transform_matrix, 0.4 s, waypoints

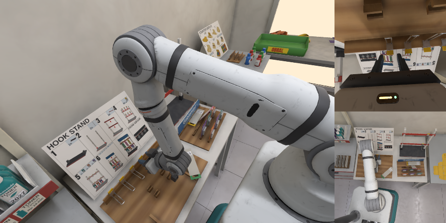R 545 120 807, 82 11 -55, -14 99 0, 38. Base. Camera 155 319 1415, 56 -53 -64, -73 -68 -8
matrix: -0.548 -0.139 0.825 0.545 -0.079 0.990 0.115 0.120 -0.833 -0.002 -0.554 0.807; gripper: 0.038
base: 0.000 0.000 0.000

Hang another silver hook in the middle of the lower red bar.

matrix: -0.551 -0.139 0.823 0.566 -0.077 0.990 0.117 0.123 -0.831 0.001 -0.557 0.789
